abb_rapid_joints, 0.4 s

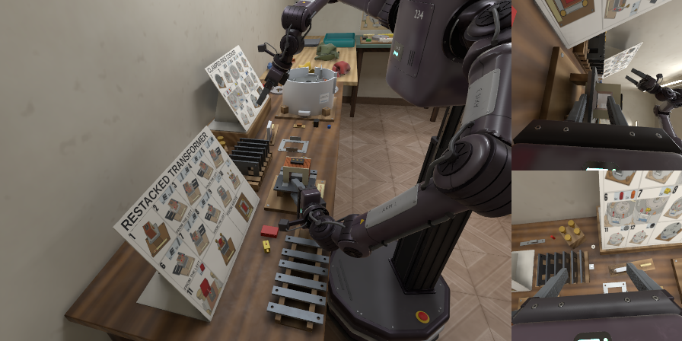R joints 116 60 -122 123 -68 -24 -15, 500 -272 245, 48 -13 -87, -27 -96 0, 110. L joints 52 55 -116 86 33 43 -35, 423 103 88, 24 -96 -11, -3 -12 99, 38. Torso joints 787. Base. Camera 514 775 629, 3 -82 -57, -100 0 -6
T_ROB_R: MoveAbsJ [115.7,59.7,-121.8,122.9,-67.7,-23.6,-15.0], vmax, fine, tool0;
T_ROB_R: g_MoveTo 110.0;
T_ROB_L: MoveAbsJ [51.9,54.7,-116.4,86.4,33.1,42.6,-34.8], vmax, fine, tool0;
T_ROB_L: g_MoveTo 37.8;
Set_torso [787.1];
Set_base [0.0,0.0,0.0];

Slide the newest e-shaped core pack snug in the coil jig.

T_ROB_L: MoveAbsJ [52.0,56.9,-115.1,84.3,33.1,46.6,-32.7], vmax, fine, tool0;
Set_base [0.1,0.1,0.0];
